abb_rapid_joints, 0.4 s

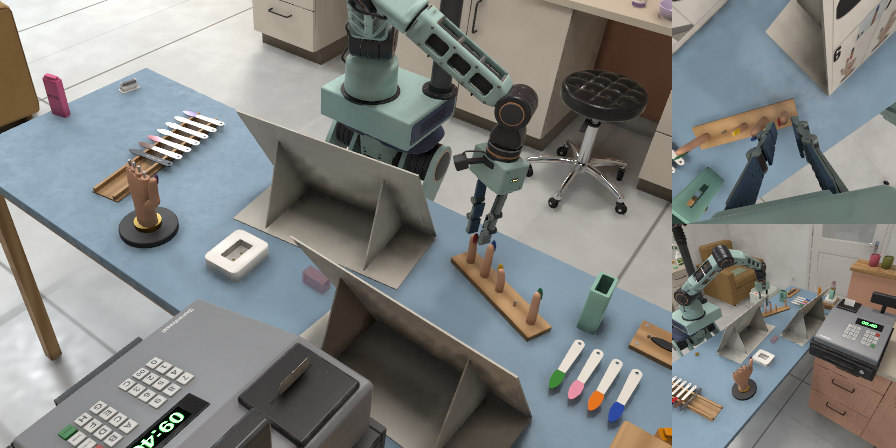R joints -26 48 58 99 129 -63 127, 261 451 102, 8 -4 -100, -41 -91 0, 28. Torso joints 330. Base. Camera 1279 861 998, -61 -46 -65, -62 78 2
MoveAbsJ [-25.8,47.5,57.6,99.3,129.1,-63.2,126.6], vmax, fine, tool0;
g_MoveTo 27.7;
Set_torso [330.0];
Set_base [0.0,0.0,0.0];

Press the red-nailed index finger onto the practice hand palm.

MoveAbsJ [-27.4,50.5,54.3,100.2,125.9,-59.6,128.6], vmax, fine, tool0;
